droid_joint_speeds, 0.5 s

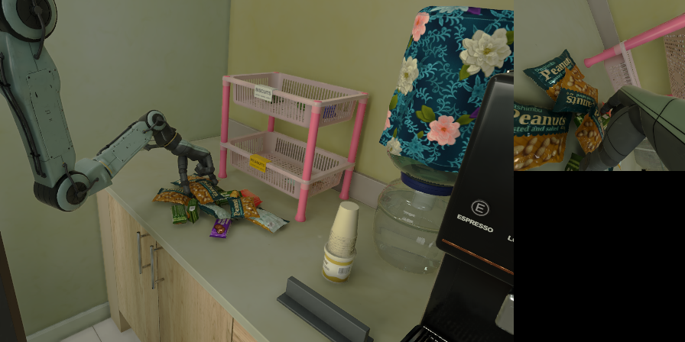R joints -8 1 111 -34 -81 3, 555 -61 70, -8 -49 -87, 99 -16 -1, 69, tips 19 -4 149, 19 116 151, 8 52 90, -13 48 80. Torso joints 751. Base. Camera -292 -818 632, 77 49 -40, 56 -82 8

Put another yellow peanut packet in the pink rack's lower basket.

[0.00, -0.02, -0.07, -0.01, 0.08, 0.06, 0.64, 0.000, 0.035, 0.000, 0.000, -0.034, 0.000, 0.000, 0.000, 0.000, 0.000, 0.000, 0.000, 0.000, 0.000, 0.000, 0.000]
